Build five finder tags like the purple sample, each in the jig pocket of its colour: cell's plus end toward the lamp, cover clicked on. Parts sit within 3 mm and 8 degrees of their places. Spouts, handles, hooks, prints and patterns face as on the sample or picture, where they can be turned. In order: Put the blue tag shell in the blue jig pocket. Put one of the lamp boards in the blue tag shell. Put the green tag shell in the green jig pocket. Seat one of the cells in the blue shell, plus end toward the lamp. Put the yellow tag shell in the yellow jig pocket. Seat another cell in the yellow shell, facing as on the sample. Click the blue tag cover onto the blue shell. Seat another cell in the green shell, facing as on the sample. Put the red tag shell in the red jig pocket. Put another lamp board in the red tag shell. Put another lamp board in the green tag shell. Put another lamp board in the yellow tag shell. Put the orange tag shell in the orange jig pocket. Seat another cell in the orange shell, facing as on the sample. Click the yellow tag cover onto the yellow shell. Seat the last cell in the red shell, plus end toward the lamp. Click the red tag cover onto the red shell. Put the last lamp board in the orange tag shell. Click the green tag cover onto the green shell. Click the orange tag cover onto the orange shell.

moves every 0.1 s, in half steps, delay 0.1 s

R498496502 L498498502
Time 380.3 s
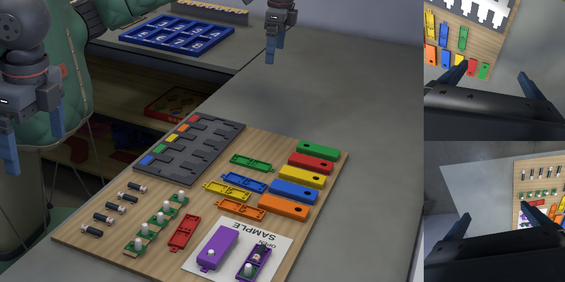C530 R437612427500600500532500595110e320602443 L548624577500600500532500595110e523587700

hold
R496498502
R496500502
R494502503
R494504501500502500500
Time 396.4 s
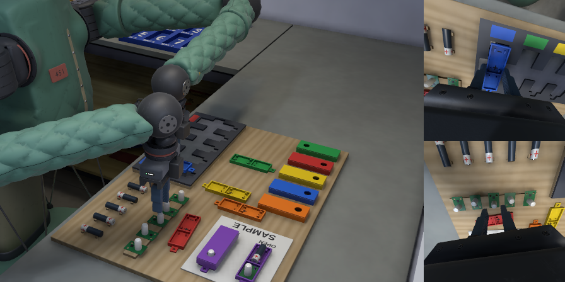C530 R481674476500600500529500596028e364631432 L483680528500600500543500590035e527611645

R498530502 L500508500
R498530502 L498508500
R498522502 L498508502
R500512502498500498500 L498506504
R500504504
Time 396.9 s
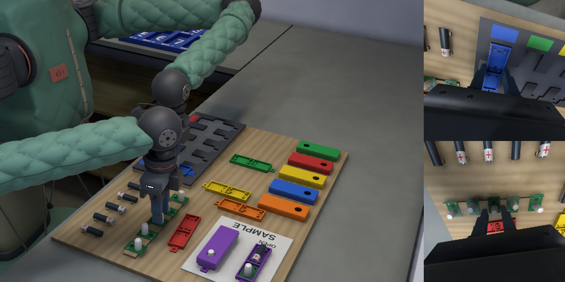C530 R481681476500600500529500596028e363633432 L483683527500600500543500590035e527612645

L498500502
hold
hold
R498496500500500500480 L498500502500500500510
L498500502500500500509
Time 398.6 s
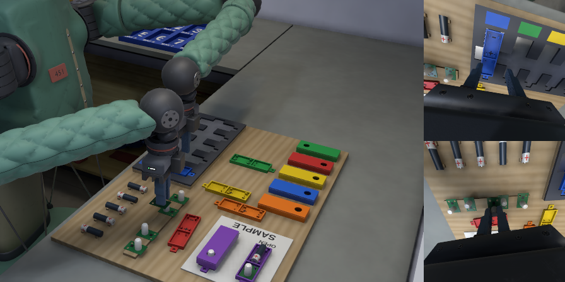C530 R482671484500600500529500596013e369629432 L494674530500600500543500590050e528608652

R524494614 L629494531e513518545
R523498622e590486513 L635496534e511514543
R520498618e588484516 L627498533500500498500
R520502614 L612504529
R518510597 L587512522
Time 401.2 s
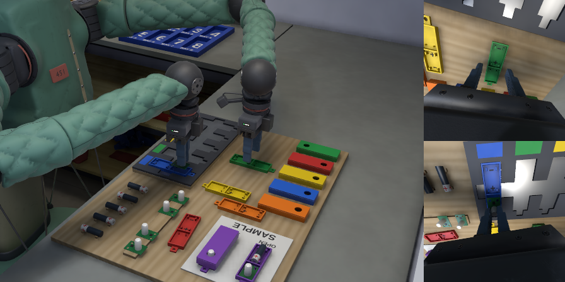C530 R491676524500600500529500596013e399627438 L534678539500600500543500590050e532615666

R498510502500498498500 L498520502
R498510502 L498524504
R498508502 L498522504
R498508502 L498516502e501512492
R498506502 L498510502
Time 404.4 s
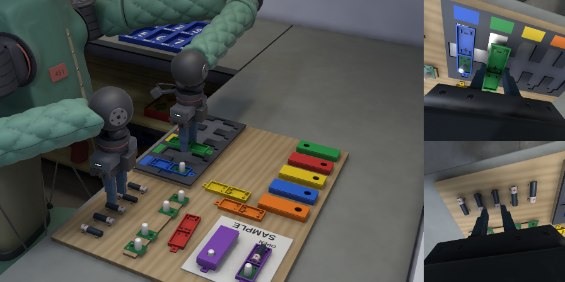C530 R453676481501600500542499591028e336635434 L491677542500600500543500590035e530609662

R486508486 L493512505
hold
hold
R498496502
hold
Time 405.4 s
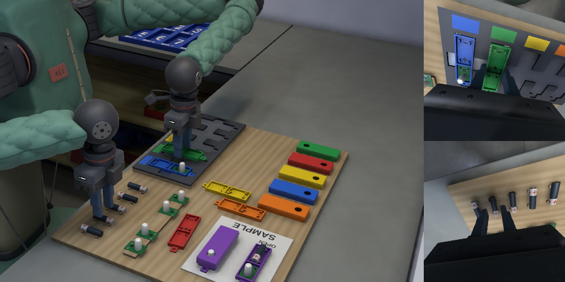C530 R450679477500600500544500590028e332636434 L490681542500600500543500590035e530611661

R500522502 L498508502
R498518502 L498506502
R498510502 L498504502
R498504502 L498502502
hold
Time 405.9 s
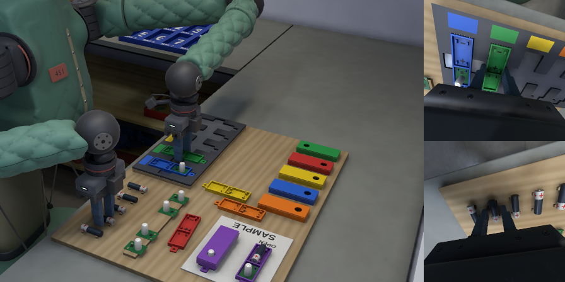C530 R450685477500600500544500590028e332637434 L490683542500600500543500590035e531612661

hold
hold
R498496502500500500480 L498500502500500500510
L498500502500500500509
hold
hold
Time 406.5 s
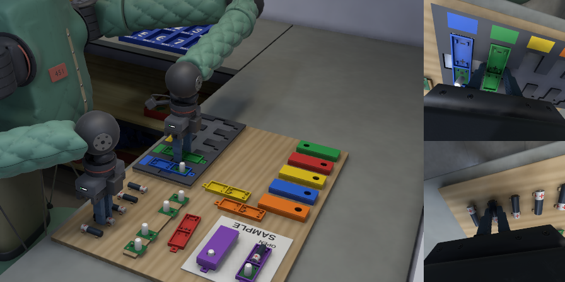C530 R450685477500600500544500590013e332637434 L490683542500600500543500590044e531612661

hold
R500498502500500500495
R500494502 L498496502
R500488502 L498490502
R498474504 L500478500500504498500
R499454506 L502460500498508498500
R504444514 L507452493498524500497e495486491
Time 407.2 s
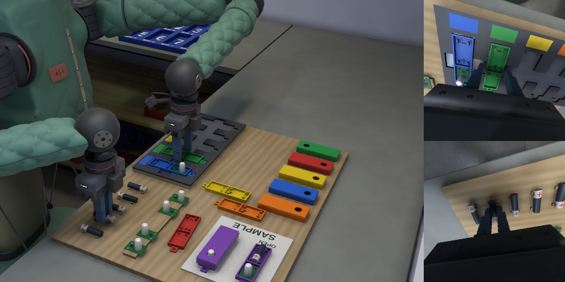C530 R450681478500600500544500590012e332636434 L490679542500600500546500589044e530611661

R511444523 L514458484500548500500e496494482
R519458538 L523470473502574500500e496508470
R526478549 L528486464500592500500e500528466
R532492563 L532496462500602500500e499534462
R535494572e575482491 L534498462500606500500e499536462
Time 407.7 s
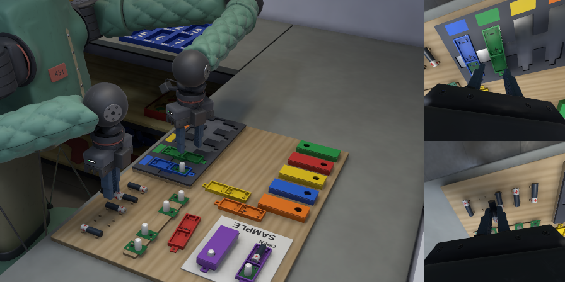C530 R455673487500600500544500590012e344634432 L496673535500600500591500542041e530612656

R535496576 L532496462500604500500e497532462
R538494580 L530496462500606498500e495528458
R538498580 L530496462498604498500e495528460
R538496580 L532496462500604500500e495530462
R540498582 L531498460500606500500e493528457
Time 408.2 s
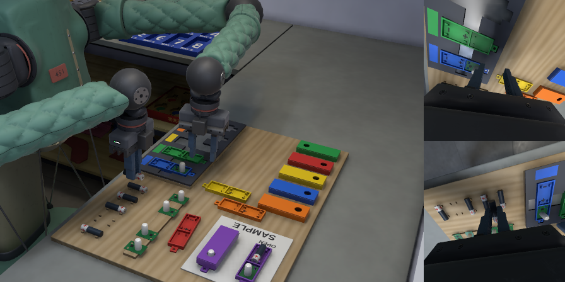C530 R465672507500600499544501590012e366629432 L505673524500600500589500454041e529618648

R540498580 L532498462500606500500e491522455
R537496576 L530496462498604498500e491522459
R533498571 L532496462498604498500e491524461
R527504561 L532498462498604500500e489522455
R522510550 L530500462500602500500
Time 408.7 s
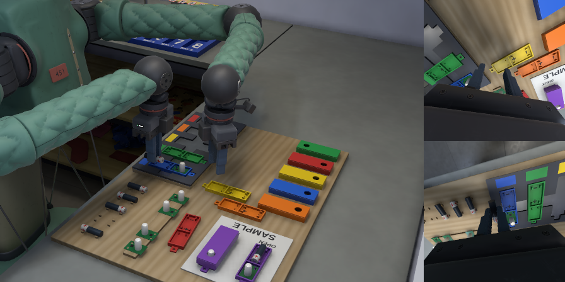C530 R475673525500600499544501590012e388626435 L513673514499600500516500401041e527622640

R516518536 L528504464500594498500
R511518525 L523510471500580498500
R506512513 L516516482500556500500e491520473
R501504506e504506500 L507518493498530500500
R498500504e500504498 L502512500498512498500
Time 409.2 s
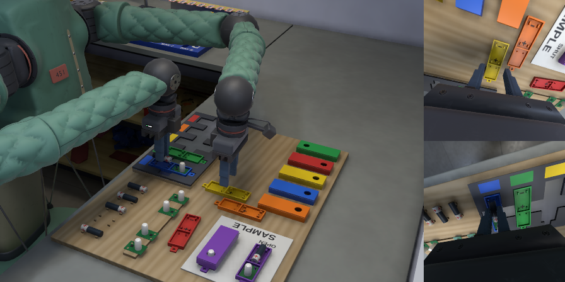C530 R477677530500600500544500590012e395627436 L519677507500600500458500409041e525625634

L500504502
hold
hold
hold
hold
R498500502 L498504502
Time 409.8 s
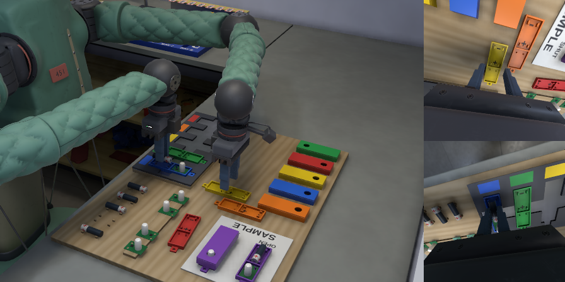C530 R477677530500600500544500590012e395627436 L519678507500600500457500410041e525626634

R498504502500498500500 L498512502
R500508502 L498520502
R500508502 L498522502
R498508502 L498522502
R498506502 L498518502
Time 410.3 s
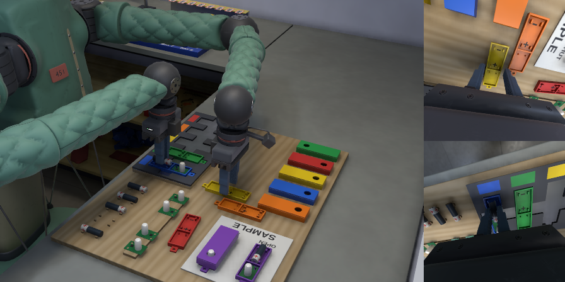C530 R478679530500600500543500590012e395628436 L519683507500600500457500410041e526629634

R498504502 L498512502
R498502502 L498504502
hold
hold
hold
hold
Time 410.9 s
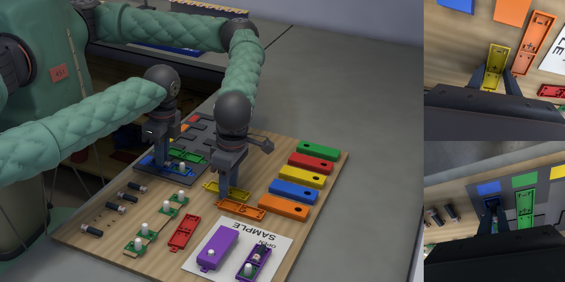C530 R477681530500600500543500590012e395628436 L519685507500600500457500410041e526630634

hold
hold
L500496504
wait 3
R498500502500500498510 L498498502500500500487
R498500502500500498508
hold
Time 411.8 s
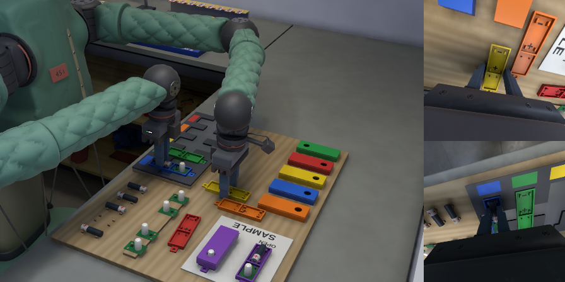C530 R477681530501600500543500590012e394628436 L519685507500600500457500410035e526630634

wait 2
L498496502500500500504
R500494502
R500482502
R498476502
R498478504500500502500
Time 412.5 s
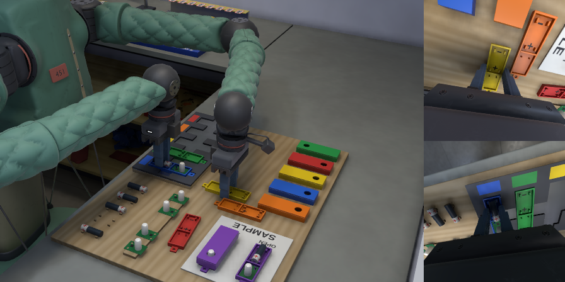C530 R478679530501600500543500590020e394628436 L519685507500600500457500410035e526630634

hold
R498494504
hold
R498496502500500500479
hold
hold
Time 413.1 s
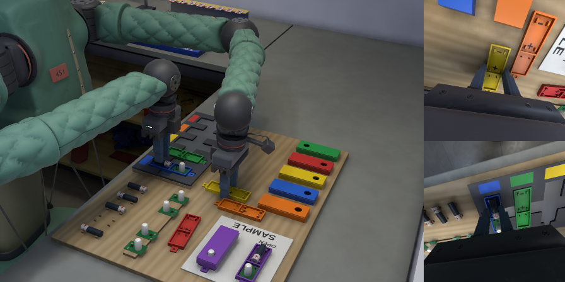C530 R477677530500600500543500590019e395627436 L519685507500600500457500410035e526630634

hold
hold
hold
R498502502
R498510502
R498516502
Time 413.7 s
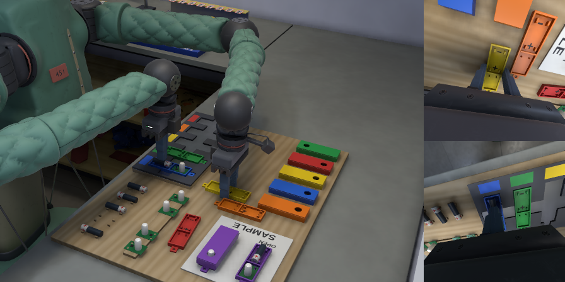C530 R477678530500600500543500590000e395628436 L519685507500600500457500410035e526630634

R500518502e500510498
R498522502e500506500
R498530502e502514500
R498532502
hold
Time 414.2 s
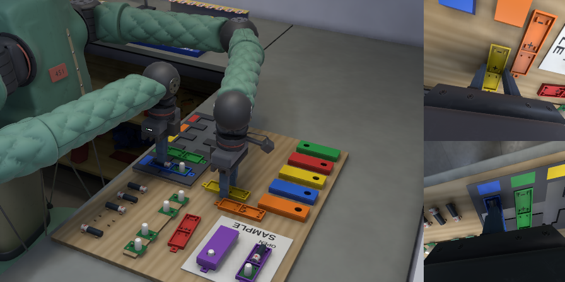C530 R477679530501600500543500590000e395627436 L519685507500600500457500410035e526630634

L500500500
hold
hold
R498526502 L500492502
R498518502 L500482502
R498500502 L498464504500496500500
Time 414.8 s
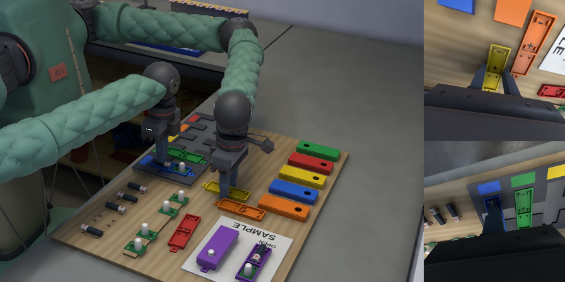C530 R477679530500600500543500590000e395628436 L519685507500600500457500410035e526630633

R498480500500500500500 L495446511500486500500
R496468497 L489440524500462500500
R491462493500500498528 L480446539500440500500e507476523
R484474484 L476464553500416500500e510480535
R481486472 L475484559500402500500e511486541
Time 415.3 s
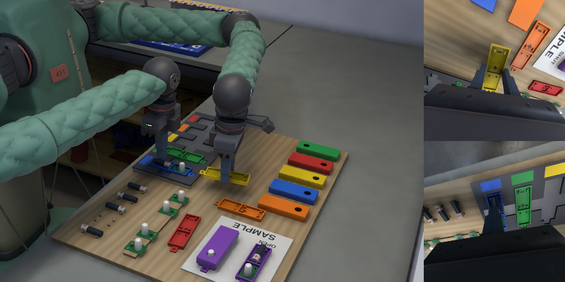C530 R477674528501600500543499590005e391625436 L517673512500600500487500401035e527623640

R475496457e446510488 L475498559500396502500e511496543
R471496445 L475496557500396502500e511494541
R464496436 L473496562500392502500e511492545
R460500432 L471500564500390500500e509494543
R459496430 L473496562500392500500e509494545
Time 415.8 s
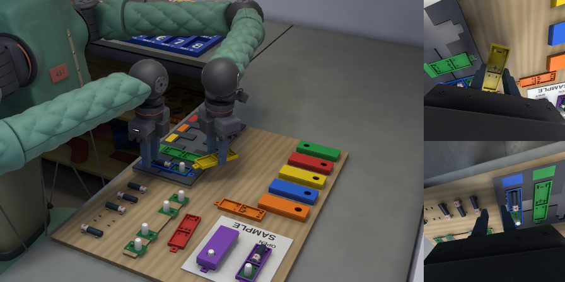C530 R469673515501600501543499590028e373628432 L510673527500600500571500430035e530619654

R459498428 L475498563500390502500e507492543
R461498430 L475498561500390502500e505486542
R461500430 L473500564502390502500e503484540
R464498436 L473496564502390500500
R469502447 L473496562500392500500
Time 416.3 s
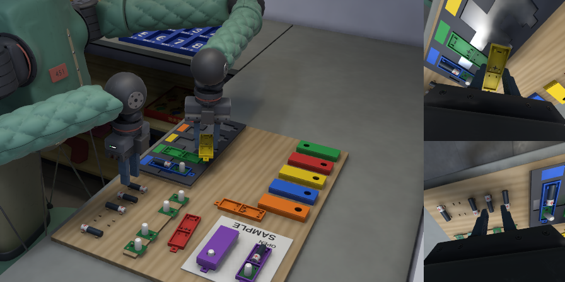C530 R460673496501600501543499590028e350632432 L503673543500600500598500519035e532613667

R477508458 L475502561500394500500e501486542
R484516470 L477510557500400502500e501488538
R490518483 L479514545500418502500
R495514493 L486524532500444500500
R498506498 L490526519500468500500
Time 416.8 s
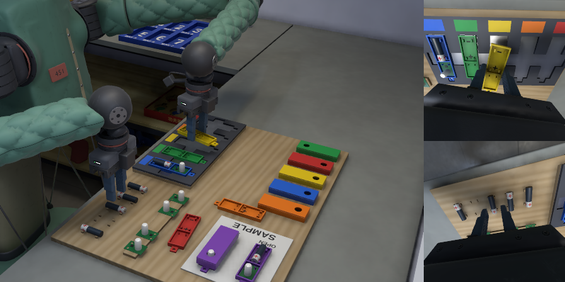C530 R455677488501600501543499590028e342634433 L498675556499600500552500586035e532610678

L497518508500486500500
L498508504
hold
hold
hold
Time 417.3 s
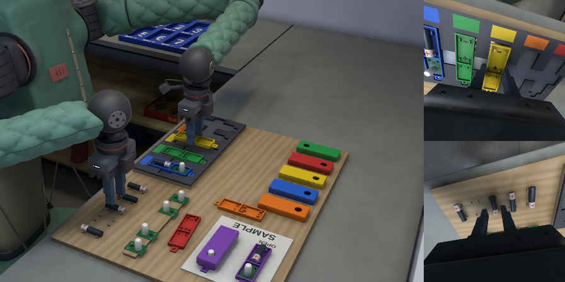C530 R455678487500600500543499590028e342634433 L497679557500600500543500590035e532611678

R498504502 L500502502
R498512502 L500508502
R498522502 L498510502
R500524502498502500500 L498508502
R500522502 L498508502
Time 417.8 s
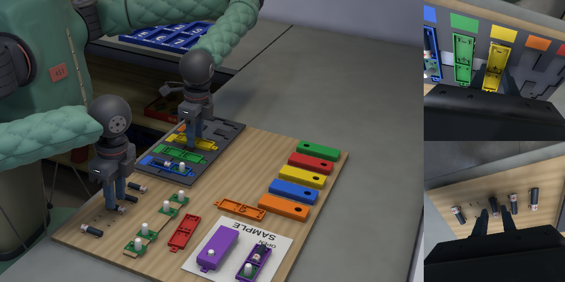C530 R455682487500600500544500590028e342635433 L497681557500600500543500590035e532613678

R500516504500500500500 L498508502
R498510502 L498506502
R498504502 L498502502
hold
hold
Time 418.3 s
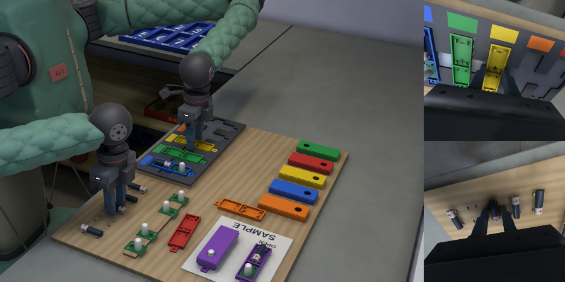C530 R455685487500600500544500590028e342636433 L497683557500600500543500590035e533614678

hold
R498496502500500500479 L500500502500500500510
L500500502500500500509
hold
hold
hold
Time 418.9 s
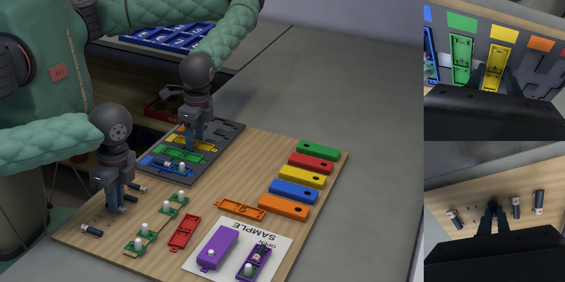C530 R455685487500600500544500590012e342636433 L497683557499600500543500590044e533614678

hold
R500494502 L498494502
R500488502 L498490502
R501474506 L500478502
R501456512 L504462500e495480491
R512444529 L519454488500500500511e494478485
R525446555 L537458471
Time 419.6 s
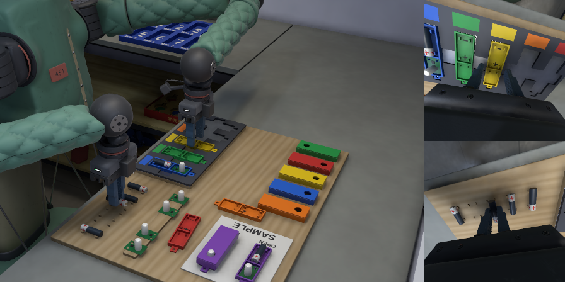C530 R456678490500600500544500590012e345634432 L499677556500600500543500590052e532610678

R542460582e604474496 L559472455
R555478604e625470497 L577486438
R561490620e644470505 L592494427
R562496630 L597498422
R562496630 L597496422
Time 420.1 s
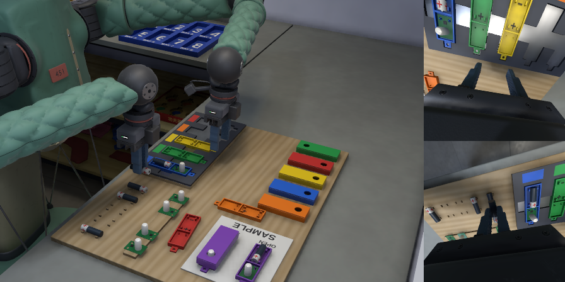C530 R470672516500600500544500590012e376627433 L519673540499600501543500590055e531611666

R559496626 L595496422e490516419
R559496626 L597496422
R562496628e651482548 L597496420
R559500620e640484556 L596500424
R553504608 L592502425
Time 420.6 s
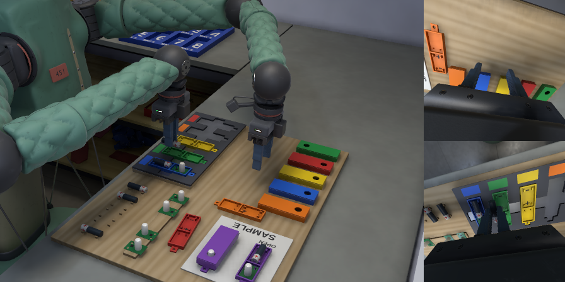C530 R485672547500600500544500590012e415621444 L544673520498600501543500590055e528614645

R541512586 L579506436
R527518557 L559512451
R512518531 L539512469e479522444
R504512514 L518508486
R498504504 L506500497
